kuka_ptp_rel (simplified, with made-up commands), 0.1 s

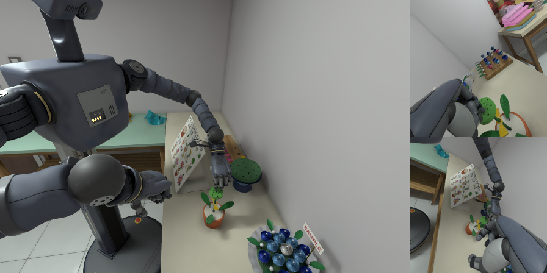R joints 87 62 -85 112 115 -65 -45, 438 -180 405, 0 1 -100, 0 100 1, 17, tips 15 24 124, 16 69 125, 6 43 74, -10 40 66, -21 39 60. L joints 50 47 -72 99 74 -33 -16, 531 107 219, 12 -18 -98, -51 83 -21, 0, tips 21 -44 80, 17 -49 125, 6 -44 74, -10 -40 66, -22 -39 60. Torso joints 869. Base. Camera 664 -407 802, -30 79 -53, 92 38 5

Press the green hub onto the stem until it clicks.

R: GRIP(17.2)
L: PTP_REL {A1 0.17, A2 0.10, A3 0.11, A4 0.33, A5 -0.16, A6 -0.28, A7 0.39}
